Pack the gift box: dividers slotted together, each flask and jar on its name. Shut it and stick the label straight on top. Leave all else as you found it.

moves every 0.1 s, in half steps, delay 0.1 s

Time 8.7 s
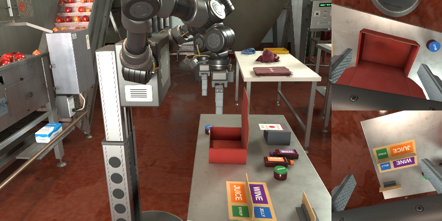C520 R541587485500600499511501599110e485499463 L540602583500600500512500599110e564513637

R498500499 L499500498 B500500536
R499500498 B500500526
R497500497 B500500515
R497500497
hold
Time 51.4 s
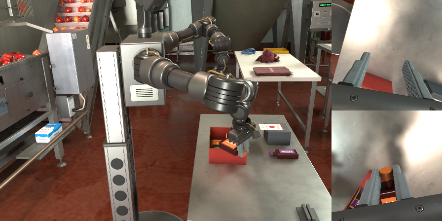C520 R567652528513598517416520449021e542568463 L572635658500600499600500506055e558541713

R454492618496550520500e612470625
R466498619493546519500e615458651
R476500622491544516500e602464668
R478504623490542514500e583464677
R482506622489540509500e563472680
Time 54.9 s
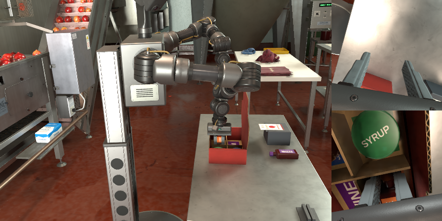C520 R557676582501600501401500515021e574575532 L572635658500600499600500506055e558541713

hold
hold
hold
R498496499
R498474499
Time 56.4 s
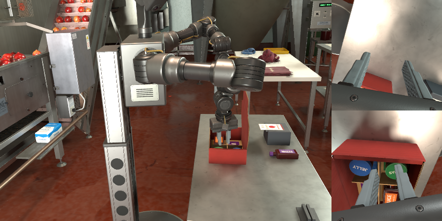C520 R558655550508597524403513481027e556563478 L572635658500600499600500506055e558541712

R549506393519454483500e368520358
R569512405518450480500e398514407 Le501498498
R586520423514444479500
R603524461508442479500
R613520497501442482500
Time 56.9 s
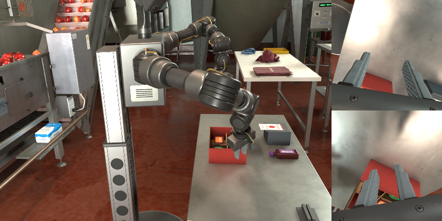C520 R575659529509591540422531446027e536566458 L572635658500600499600500506055e558541712

R611520534494446484500
R604518559488450484500e600494601
R593516576485452485500
R586514585483454487500
R578514593483456487500
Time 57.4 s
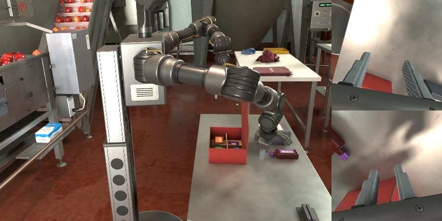C520 R600663542503594535456532416027e558566482 L572635658500600499600500506055e558540712

R572512597483458487500
R560510596483460487500
R548508586485464487500
R528506556488476490500
R512502524
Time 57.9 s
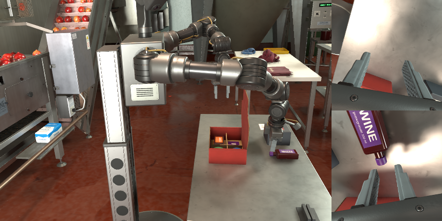C520 R613666562502597524486524404027e570566507 L572635658500600499600500506055e558540712

hold
hold
R499500498
hold
R499502502
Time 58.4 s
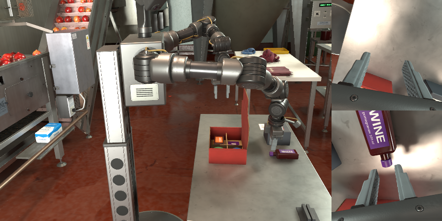C520 R614666563503597522488523403027e572566512 L572635658500600499600500506055e558540712

R499516504500498500500
R500534506
R500546508
R501546511
R502536509
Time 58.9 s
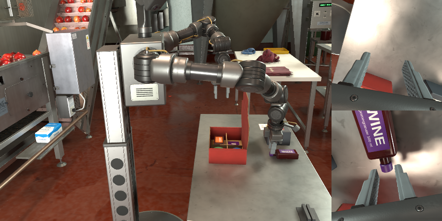C520 R614672564502597522488523403027e572570514 L572635658500600499600500506055e558540712

R500526506
R499514502
R499508502
hold
hold
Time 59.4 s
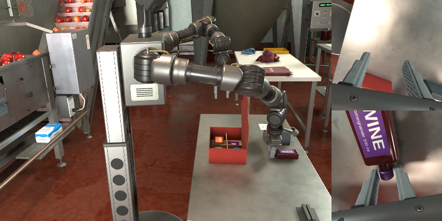C520 R614677565503597522488523403027e572574517 L572635658500600499600500506055e558540712

hold
R500500500500500500473
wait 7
R498502499
hold
hold
R499472498
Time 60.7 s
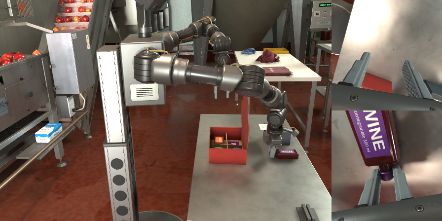C520 R614677565503597522488523403021e572575517 L572635658500600499600500506055e558540712

R500442500e502452486
R503404503499506498500
R499388504497510497500
R495376509493520496500
R492376512489528495500
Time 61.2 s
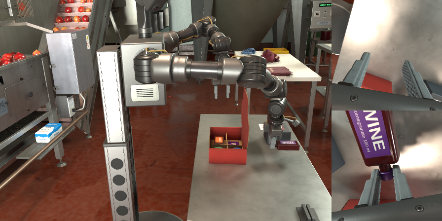C520 R614660566505598521484521404021e572560513 L572635658500600499600500506055e558541712

R489380518487536494500
R486382521488542492500e493414519
R478384525486546492500
R470384527486550490500
R463388529488550490500e484412548
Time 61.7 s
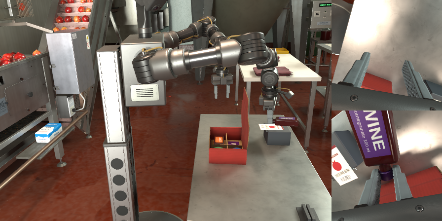C520 R611631570514599507454513412021e570540518 L572635658500600499600500506055e558541712

R456392529488550490500e475400557
R448396531490550491500e463386571
R441400533491552489500e450382579
R433406537493554490500e442388581
R426412539493556490500e436400586
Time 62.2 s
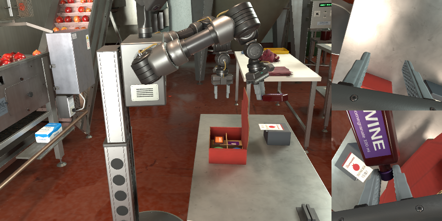C520 R601609577522597493425512435021e564519529 L572635658500600499600500506055e558541712

R418428545494558490500e433414589
R411448550497562489500e434428594
R412492554501562490500e453462591
R420536554505556491500e484504579
R442580550508544494500e517546563
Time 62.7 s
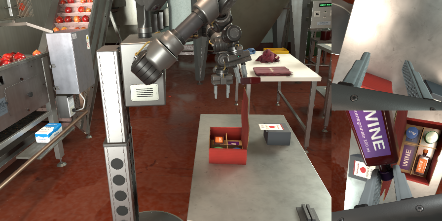C520 R582594588523595479404519477021e550500550 L572635658500600499600500506055e558540712

R463602542511534497500e536568548
R482614534513524499500e551586533
R492616529515518500500
R499616527515512498500
R505616526515508498500
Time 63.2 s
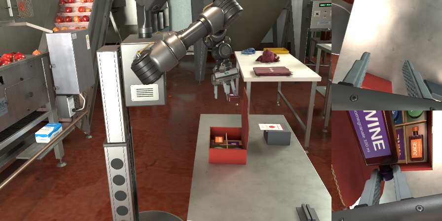C520 R573618598520596482403522506021e559517561 L572635658500600499600500506055e558540712

R511616526515504498500
R516614523515504498500
R519604520515502498500e531600494
R518586516513500498500e527598485
R512552510e519572483
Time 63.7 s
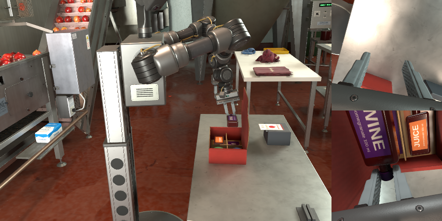C520 R576646604521598493403522514021e568540562 L572635658500600499600500506055e558540712

R505520504e509534492
R502500501501500498500e499502502
Re500498500
hold
hold
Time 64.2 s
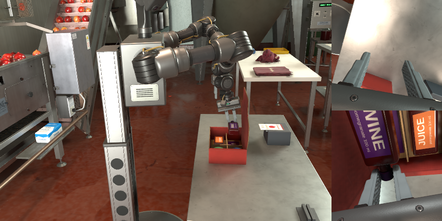C520 R578653606522597497404522515021e570550559 L572635658500600499600500506055e558540712

hold
hold
R506526500 L504494495500516500500
R513554499e507564498 L508490488498536499500
R511574497498500501500 L514486479499552498500
